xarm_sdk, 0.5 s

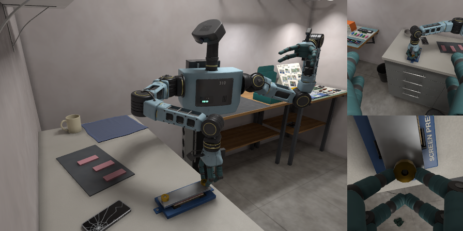R 514 -142 921, 0 1 -100, -99 -12 0, 19, tips 18 -18 130, 19 18 131, -19 5 126, -19 -6 126. L 291 302 1330, 55 -78 -29, -81 -58 4, 112, tips 19 66 131, 19 -66 131, -19 -66 131, -19 66 131. Base. Camera 1183 -395 1440, -92 16 -35, 17 98 -1
right.set_servo_cartesian([513.6, -142.4, 921.0, 180.0, 0.3, -83.2])
right.set_gripper_position(144)
right.move_thumb(17.9, -17.6, 129.8)
right.move_index(18.6, 17.5, 130.6)
right.move_middle(-18.6, 4.5, 126.3)
right.move_ring(-18.6, -5.6, 126.3)
left.set_servo_cartesian([290.7, 302.4, 1329.5, 172.3, -72.7, -47.0])
left.set_gripper_position(850)
left.move_thumb(18.6, 66.1, 131.0)
left.move_index(18.6, -66.2, 131.0)
left.move_middle(-18.6, -66.2, 131.0)
left.move_ring(-18.6, 66.2, 131.0)
base.move(0.0, 0.0, 0.0)

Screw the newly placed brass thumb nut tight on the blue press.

right.set_servo_cartesian([534.5, -157.6, 921.2, 180.1, 0.1, -157.5])
right.set_gripper_position(31)
right.move_thumb(18.9, 3.9, 120.3)
right.move_index(17.6, -15.0, 113.1)
right.move_middle(-18.6, -14.0, 114.8)
right.move_ring(-18.6, 12.4, 115.3)
left.set_servo_cartesian([290.7, 301.2, 1329.8, 172.8, -72.7, -47.5])
base.move(-0.1, -0.1, 0.0)
